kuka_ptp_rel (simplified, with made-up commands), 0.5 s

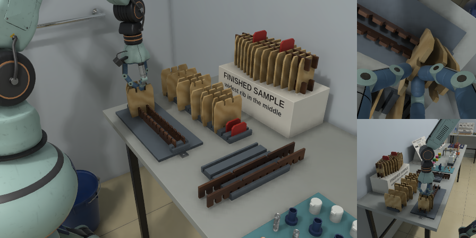R joints -11 21 117 -5 35 -60, 404 81 123, -1 -2 -100, 26 97 -2, 8, tips 0 -15 146, 8 6 144, -8 7 145. Torso joints 267. Base. Camera -194 -730 579, 59 62 -52, 70 -71 -5

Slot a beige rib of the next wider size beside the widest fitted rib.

PTP_REL {A1 0.95, A2 -1.80, A3 -3.03, A4 1.08, A5 4.75, A6 -2.01}
GRIP(14.8)
SET_index({index_x 4.9, index_y 1.9, index_z 1.8})
SET_middle({middle_x -4.4, middle_y 1.3, middle_z 0.5})
